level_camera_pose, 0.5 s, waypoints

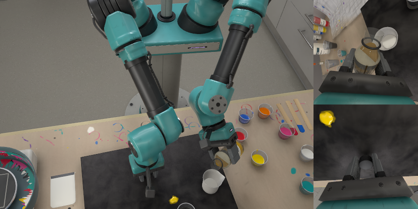R -33 886 398, 0 100 -1, -95 0 -31, 33. L 205 816 413, 36 68 -64, -72 64 27, 50. Camera 957, 0 80 60, 100 0 0
R492721349500600499405500469033 L551704353536568436428564527050

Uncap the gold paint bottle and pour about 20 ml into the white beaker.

R491726349501600500405501469052 L552705353538568438430565528044
